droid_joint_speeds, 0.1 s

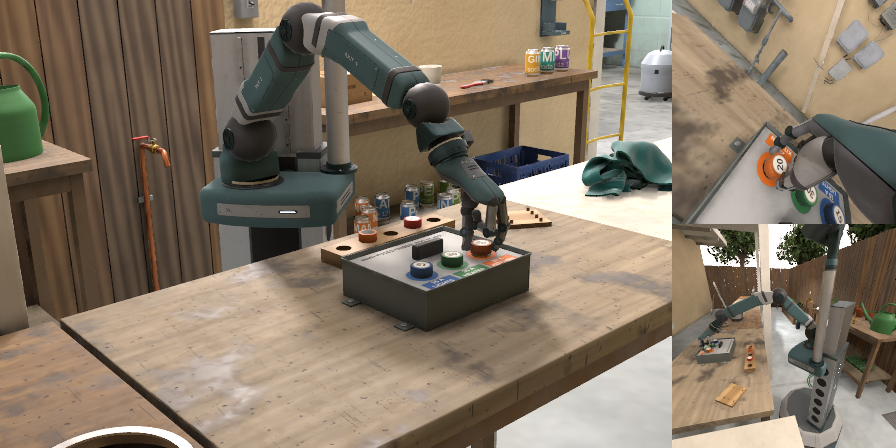R joints -48 39 75 29 -1, 516 525 78, 1 -1 -100, 66 75 0, 7, tips 0 32 125, 32 62 125, 7 45 69. Torso joints 491. Base. Camera 1771 571 511, -93 -21 -30, -21 98 -3

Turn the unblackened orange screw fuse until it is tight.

[0.00, 0.00, 0.00, 0.00, 0.00, 1.00, 0.017, -0.006, 0.001, -0.016, 0.005, 0.002, 0.000, 0.000, 0.000, 0.000, 0.000, 0.000, 0.00]
